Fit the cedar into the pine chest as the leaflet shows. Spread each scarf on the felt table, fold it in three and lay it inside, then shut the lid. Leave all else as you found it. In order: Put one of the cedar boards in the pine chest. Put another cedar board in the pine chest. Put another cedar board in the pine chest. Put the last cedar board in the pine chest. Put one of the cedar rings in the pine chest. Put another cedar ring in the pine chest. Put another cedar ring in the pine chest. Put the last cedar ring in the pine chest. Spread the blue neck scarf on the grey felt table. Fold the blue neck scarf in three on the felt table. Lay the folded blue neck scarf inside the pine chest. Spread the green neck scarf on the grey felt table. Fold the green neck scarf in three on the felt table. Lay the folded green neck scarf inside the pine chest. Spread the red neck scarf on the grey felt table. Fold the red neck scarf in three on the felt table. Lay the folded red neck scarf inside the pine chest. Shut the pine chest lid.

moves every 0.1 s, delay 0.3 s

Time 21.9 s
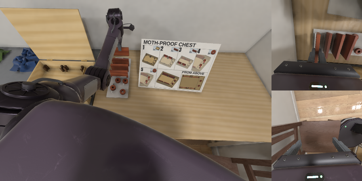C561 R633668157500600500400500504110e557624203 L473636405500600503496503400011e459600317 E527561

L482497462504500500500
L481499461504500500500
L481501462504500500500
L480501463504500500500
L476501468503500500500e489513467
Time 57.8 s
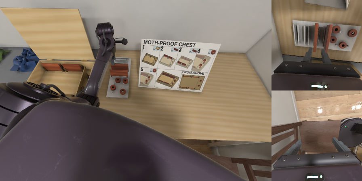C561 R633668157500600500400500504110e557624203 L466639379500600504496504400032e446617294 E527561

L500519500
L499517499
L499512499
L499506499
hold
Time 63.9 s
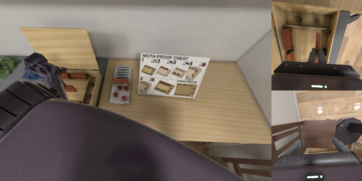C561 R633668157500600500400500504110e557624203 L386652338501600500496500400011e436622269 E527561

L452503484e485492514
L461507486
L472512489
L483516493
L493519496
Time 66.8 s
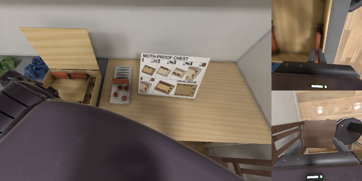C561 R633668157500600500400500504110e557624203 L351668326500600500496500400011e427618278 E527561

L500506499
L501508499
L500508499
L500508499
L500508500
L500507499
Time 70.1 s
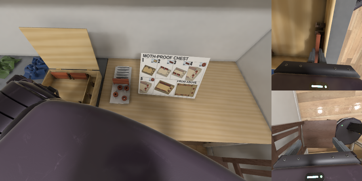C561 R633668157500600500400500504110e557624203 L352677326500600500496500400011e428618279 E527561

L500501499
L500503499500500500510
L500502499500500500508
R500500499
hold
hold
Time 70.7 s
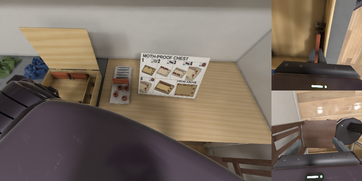C561 R633668157500600500400500504110e557624203 L351677326500600500496500400011e428618279 E527561

hold
hold
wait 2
L500493500
L500487500
L500480499
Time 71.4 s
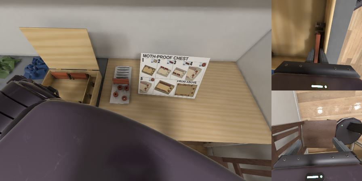C561 R633668157500600500400500504110e557624203 L352677326500600500496500400019e428618279 E527561

L502476499
L508476501
L516480503500500500504
L530487508
L544494511500500499507
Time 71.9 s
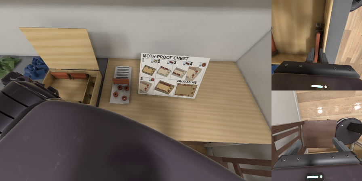C561 R633668157500600500400500504110e557624203 L352669327500600500496500400019e428618278 E527561

L550496513
L551497513500500500510
L550497513
L550497513500500499509
L550497513
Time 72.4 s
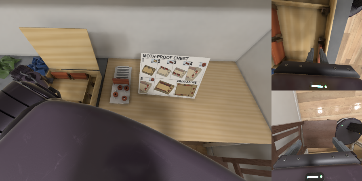C561 R633668157500600500400500504110e557624203 L370663332500600500496500400019e436622273 E527561

L549498514
L549499516
L549500517
L548501517
L548501518
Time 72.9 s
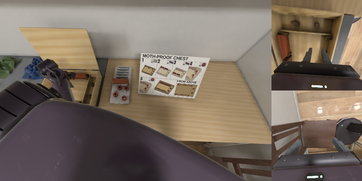C561 R633668157500600500400500504110e557624203 L398662340500600500496500400032e443624265 E527561

L548500518
L548500518
L548500518
L548500519
L548501518
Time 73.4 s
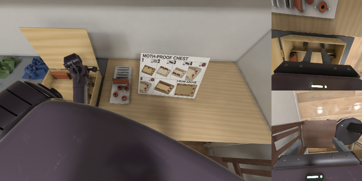C561 R633668157500600500400500504110e557624203 L425662350500600500496500400032e444624264 E527561

L548500518
L548500518
L547501518
L540504515
L531508511
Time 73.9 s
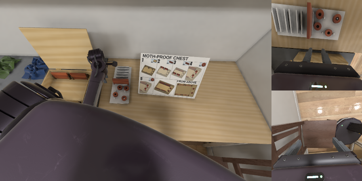C561 R633668157500600500400500504110e557624203 L452662360500600500496500400032e445623273 E527561

L518513506
L507517503
L501519500
L499520499
L499517499
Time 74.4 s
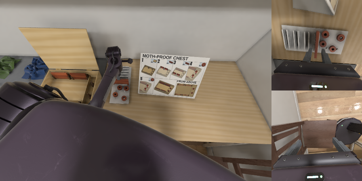C561 R633668157500600500400500504110e557624203 L471667367500600500496500400032e452622281 E527561

L499512500
hold
L499501499
hold
L499500499500500500468
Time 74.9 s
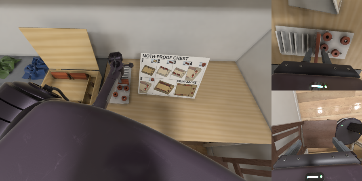C561 R633668157500600500400500504110e557624203 L471676368500600500496500400032e455622280 E527561

hold
hold
hold
hold
hold
hold
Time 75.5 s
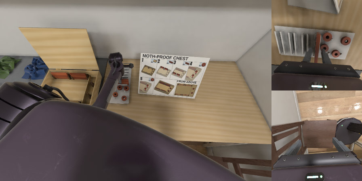C561 R633668157500600500400500504110e557624203 L472676367500600500496500400029e455622280 E527561

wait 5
L498499500
hold
hold
L499500499
hold
L499498499
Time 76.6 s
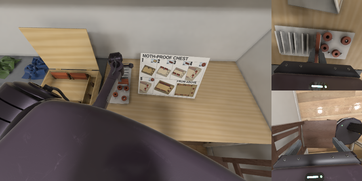C561 R633668157500600500400500504110e557624203 L471676368500600500496500400011e455622280 E527561

L499492499
L499485500
L499477500
L499469499
L499467499500500500500
L498468499
L494471497e493499503
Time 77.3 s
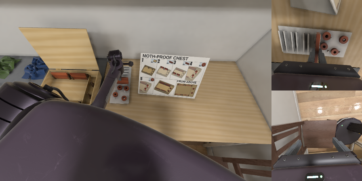C561 R633668157500600500400500504110e557624203 L471670368500600500496500400011e453622281 E527561

L487476493
L475485487
L464492481
L457497477
L456499476
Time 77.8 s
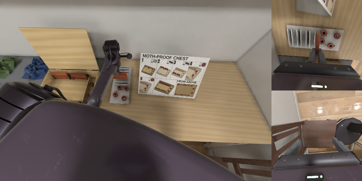C561 R633668157500600500400500504110e557624203 L469654366500600500496500400011e448621282 E527561

L456499477
L456500477
L455500476
L455500476
L455500476
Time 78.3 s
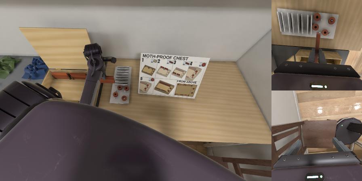C561 R633668157500600500400500504110e557624203 L445652354501600500496500400011e441623267 E527561

L455500476
L456500477
L456500477
L455501478
L455502478
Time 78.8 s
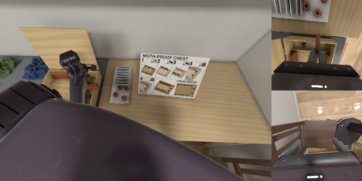C561 R633668157500600500400500504110e557624203 L423652342501600500496500400011e441623259 E527561

L455503479
L456504480
L465509485
L476513490
L488517495
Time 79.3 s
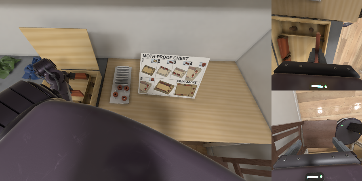C561 R633668157500600500400500504110e557624203 L399653330501600500496500400011e443624257 E527561

L496519497
L500516499
L500511500
L500506499
hold
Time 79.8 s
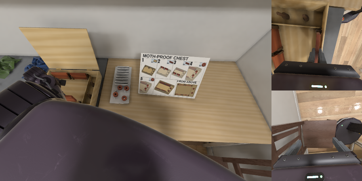C561 R633668157500600500400500504110e557624203 L388661325501600500496500400011e445624259 E527561

hold
hold
L500502501
L501505502
L501506501
L500505499
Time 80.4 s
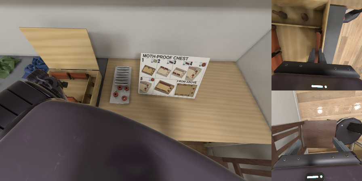C561 R633668157500600500400500504110e557624203 L388664325500600500496500400011e446624260 E527561

L499504499
L499503499
L500503499
L500503499
L499502500
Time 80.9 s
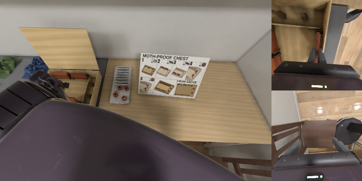C561 R633668157500600500400500504110e557624203 L388667326500600500496500400011e446624260 E527561

hold
hold
hold
L500503499
L500507499
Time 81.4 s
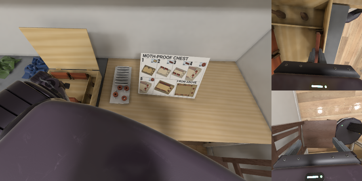C561 R633668157500600500400500504110e557624203 L388668326500600500496500400011e447624260 E527561

L500508499
L499508499
L499508500
L500509500
L500508499
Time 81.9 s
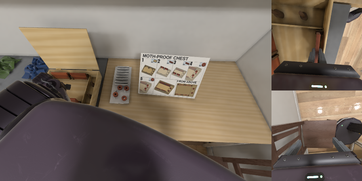C561 R633668157500600500400500504110e557624203 L388671326500600500496500400011e448624261 E527561

L500506499
L500505499
L500505499
L499504499
L499504499
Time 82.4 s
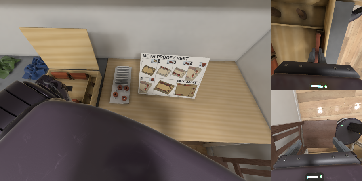C561 R633668157500600500400500504110e557624203 L388675326500600500496500400011e449624261 E527561

L499504500
L499506500
hold
hold
hold
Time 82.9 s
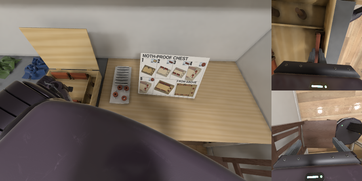C561 R633668158500600500400500504110e557624204 L387677326500600500496500400011e449624263 E527561

L499504500
L499501499500500500510
L499501499500500500508
hold
hold
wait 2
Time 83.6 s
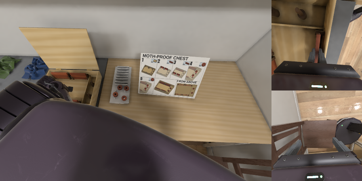C561 R633668157500600500400500504110e557624203 L388677326500600500496500400011e449624262 E527561

L500500500
hold
hold
hold
L499494499
L500487499
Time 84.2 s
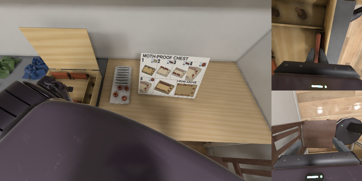C561 R633668157500600500400500504110e557624203 L388677326500600500496500400019e450624262 E527561

L500480500
L501477500500500500503
L506477500
L514481501500500500510
L528489504
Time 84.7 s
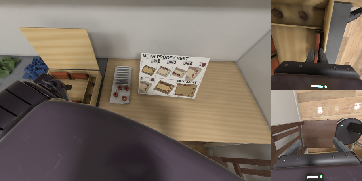C561 R633668157500600500400500504110e557624203 L388671326500600500496500400019e448624261 E527561

L541495506500500500508
L549498507
L550500507500500499507
L550501507
L550500508500500499508
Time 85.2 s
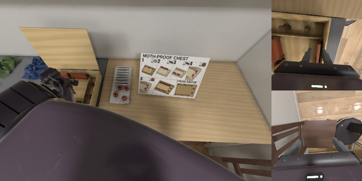C561 R633668157500600500400500504110e557624203 L406664329499600500496500400037e448623252 E527561

L550500508
L549501507
L549504506
L549507505
L549509504
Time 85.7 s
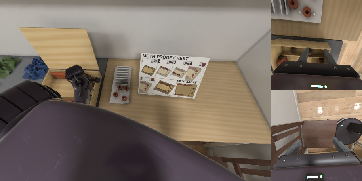C561 R633668157500600500400500504110e557624203 L431664332500600500496500400052e446622247 E527561

L549510504
L549510504
L548510504
L544513504
L537515503
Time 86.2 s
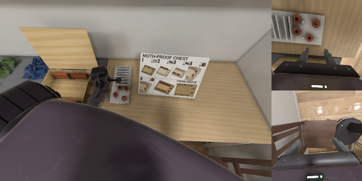C561 R633668158500600500400500504110e557624203 L458669335500600500496500400052e442622248 E527561

L525516501
L512516500
L504517500
L500518500
L499520500
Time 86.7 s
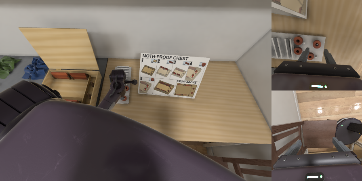C561 R633668157500600500400500504110e557624203 L478677336500600499496499400052e444623255 E527561

L499520500
L499516500
L498511499
L498506499
hold
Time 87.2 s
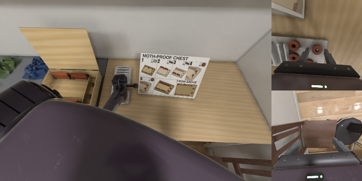C561 R633668157500600500400500504110e557624203 L479687337500600499496500400052e450624254 E527561

hold
L499500500501500500460
L499500500501500500460
L499500499500500500460
hold
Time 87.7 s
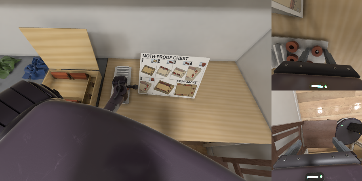C561 R633668157500600500400500504110e557624203 L479689337500600500496500400052e452624253 E527561

L499499500500500500460
L499499500500500500463
hold
hold
hold
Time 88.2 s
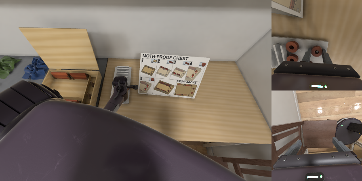C561 R633668157500600500400500504110e557624203 L479689337500600500496500400036e451624253 E527561

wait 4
L498500501
hold
hold
hold
L499494500
L499487500
L498480499
L496475499
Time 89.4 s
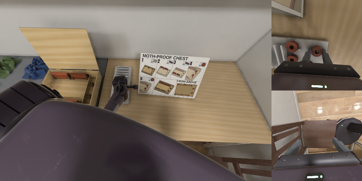C561 R633668157500600500400500504110e557624203 L478689337500600500496500400036e451624253 E527561

L488472500
L479471501
L469470501
L461471501
L457473501e495498494
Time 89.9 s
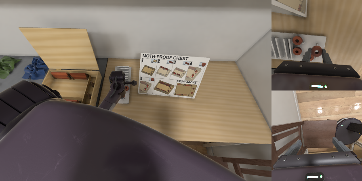C561 R633668157500600500400500504110e557624203 L475677337500600501496501400036e445624254 E527561

L456477501
L454484502
L451490502
L450495502
L449497502
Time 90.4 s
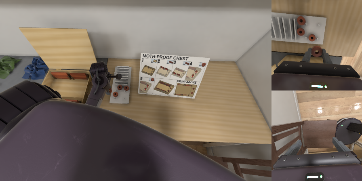C561 R633668157500600500400500504110e557624203 L454662338501600501496501400036e441623251 E527561

L449497502
L451496502
L459497501
L471498501
L484499500
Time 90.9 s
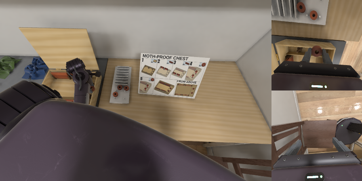C561 R633668157500600500400500504110e557624203 L427660339501600500496500400036e444623254 E527561

hold
hold
hold
hold
hold
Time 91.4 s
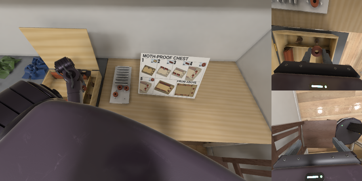C561 R633668157500600500400500504110e557624203 L416659340500600500496500400036e444624258 E527561

L500500499
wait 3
L499507499
L499515499
L499522500
L500525500
L500523499
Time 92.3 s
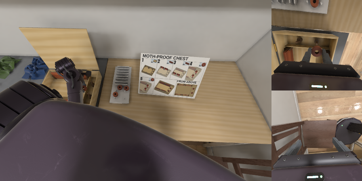C561 R633668157500600500400500504110e557624203 L417660340500600500496500400036e444624257 E527561

L499518499
L499513499
L499509499
L499507499
L499506499
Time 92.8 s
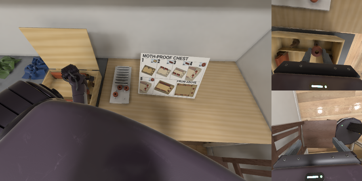C561 R633668157500600500400500504110e557624203 L417672340500600500496500400036e449624257 E527561

hold
hold
hold
L500505500
L500512500
